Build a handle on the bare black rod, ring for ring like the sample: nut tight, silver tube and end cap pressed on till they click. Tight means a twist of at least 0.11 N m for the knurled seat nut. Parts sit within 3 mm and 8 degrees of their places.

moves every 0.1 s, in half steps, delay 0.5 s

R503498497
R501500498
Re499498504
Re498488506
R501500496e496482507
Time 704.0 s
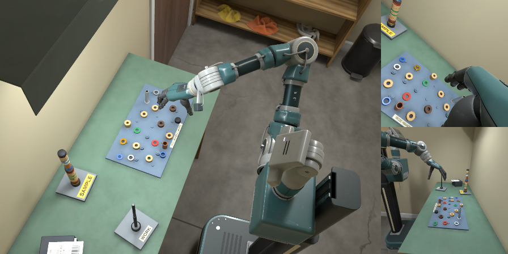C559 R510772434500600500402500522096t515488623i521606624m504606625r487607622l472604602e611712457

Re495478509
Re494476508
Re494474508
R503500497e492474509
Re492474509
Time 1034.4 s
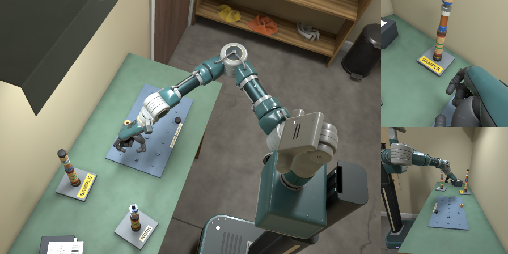C559 R470796402508591459401510503023t517520607i517573608m506544574r490540566l479539560e560734464

R488554592496510505500
R492554582496508505500
R494544560499506504500
R496530539500504503500
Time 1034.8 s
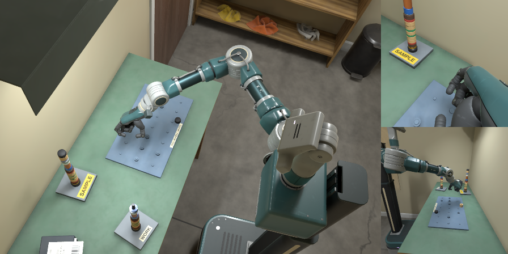C559 R467806423502590456401507509023t517520607i517573608m506544574r490540566l479539560e567739467

R499514517
R501504506500502500500
hold
R501498496
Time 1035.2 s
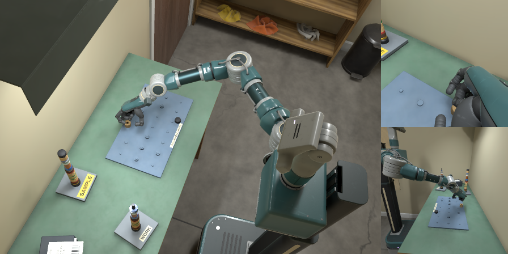C559 R465817443497588454401504515023t517520607i517573608m506544574r490540566l479539560e569748467

R501500496502500501500
R497504497504500501500
R491508498509500502500
R486514498510500503500
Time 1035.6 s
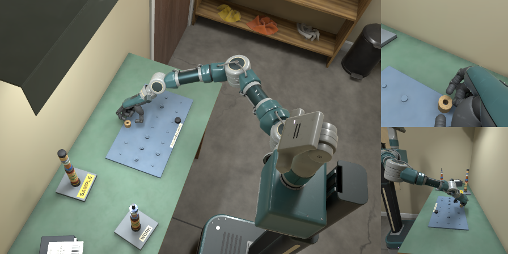C559 R464821449495588453402503517023t517520607i517573608m506544574r490540566l479539560e568752466

R486520498510500503500t500503500i500497500
R490522499t501508500i501495500e482508490
R496518499t500506500i500495500
R500510497i500495500
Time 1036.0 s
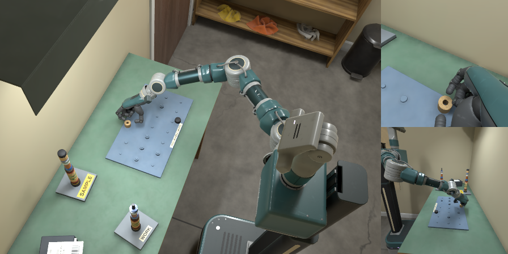C559 R463822449494589454402503518023t517520607i517573608m506544574r490540566l479539560e568752466

R503504497i501495500
Rt500497499i500499499
Rt500499499i500498499m500500499r500500499l500500499
Rt500503498i500497498m500500497r500500497l500500497
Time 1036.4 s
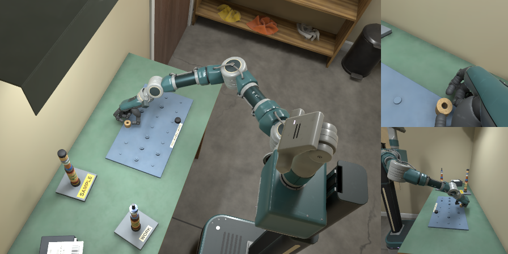C559 R460826450493591460402500518019t517523607i517570608m506544574r490540566l479539560e564753465

Ri501495498
Rt500504499m500500497r500500497l501500497
Rt500505499i501493498m500500497r500500497l501501497
Rm500500497r500500497
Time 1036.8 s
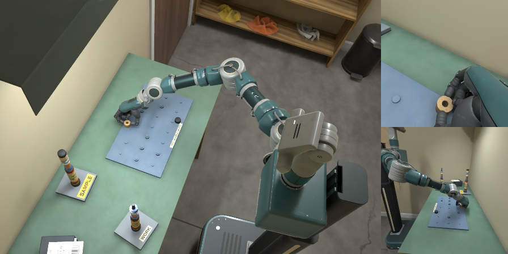C559 R460828450493591460402500518014t517525607i518566608m506544574r490540566l479539560e564753464

Rm500500497r500500497l500500498
R503496497i501492497m500500497r500500497l500500498
hold
Rm500500497r500501498l500501498
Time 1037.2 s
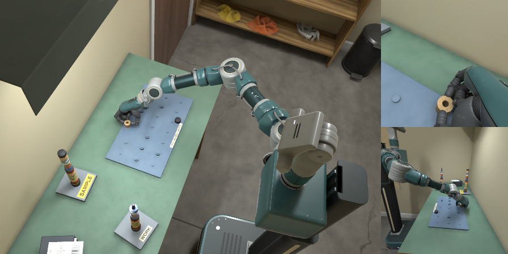C559 R460828450493591460402500518013t517526606i518565607m506544571r490540563l479539557e564753464

hold
hold
R501486498m500501498r499501499l500501499
R501472498
